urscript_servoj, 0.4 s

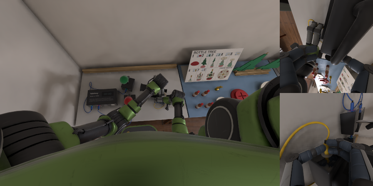R joints 16 -12 85 12 -74 -97, 366 -168 38, 17 77 -62, 15 60 78, 2, tips 0 -9 127, 12 8 131, -12 10 131. L joints -51 16 79 -16 -66 -126, 416 -203 158, -17 -21 -96, 98 -8 -16, 44, tips 0 33 130, 12 -29 130, -12 -29 131. Torso joints 784. Base. Camera 85 -5 984, 37 -3 -93, -9 -100 0
servoj([0.2819, -0.2163, 1.4778, 0.2084, -1.2934, -1.6869]) # right
rq_move(252) # right
set_thumb([0.000, -0.009, 0.127]) # right
set_index([0.012, 0.008, 0.131]) # right
set_middle([-0.012, 0.010, 0.131]) # right
servoj([-0.8828, 0.2723, 1.3764, -0.2829, -1.1443, -2.1949]) # left
rq_move(165) # left
set_thumb([0.000, 0.033, 0.130]) # left
set_index([0.012, -0.029, 0.130]) # left
set_middle([-0.012, -0.029, 0.131]) # left
set_torso([0.784])
set_base([0.000, 0.000, 0.0000])

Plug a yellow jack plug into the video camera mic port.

servoj([0.2848, -0.1935, 1.4677, 0.2066, -1.2925, -1.6802]) # right
rq_move(255) # right
set_thumb([0.000, 0.000, 0.122]) # right
set_index([0.012, -0.004, 0.124]) # right
set_middle([-0.012, -0.003, 0.124]) # right
servoj([-0.8816, 0.2648, 1.3293, -0.2539, -1.1515, -2.1871]) # left
rq_move(197) # left
set_thumb([0.000, 0.018, 0.129]) # left
set_index([0.012, -0.028, 0.130]) # left
set_torso([0.782])
set_base([0.000, 0.000, -0.0002])
